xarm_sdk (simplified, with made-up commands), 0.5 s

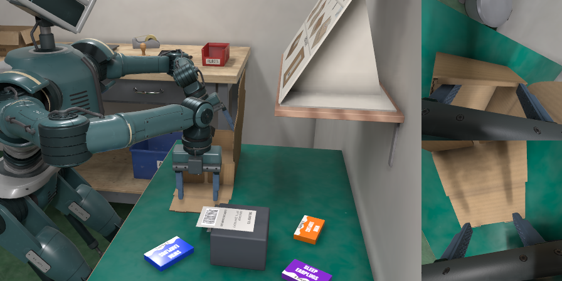R 469 -208 43, 0 1 -100, 100 5 0, 73. L 475 132 60, 47 -3 -88, 87 15 47, 92. Base. Camera 629 -1094 568, -13 91 -39, 99 14 -1
right.set_servo_cartesian([469.0, -207.9, 43.4, 180.0, -0.5, 92.8])
right.set_gripper_position(560)
left.set_servo_cartesian([474.7, 131.8, 60.0, 152.1, 5.5, 97.0])
left.set_gripper_position(714)
base.move(0.0, 0.0, 0.0)

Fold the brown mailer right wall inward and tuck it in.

right.set_servo_cartesian([471.6, -246.6, 27.4, 180.2, -0.4, 93.7])
left.set_servo_cartesian([472.7, 133.0, 41.4, 156.5, 5.2, 97.5])
left.set_gripper_position(694)
base.move(0.0, 0.1, 0.0)
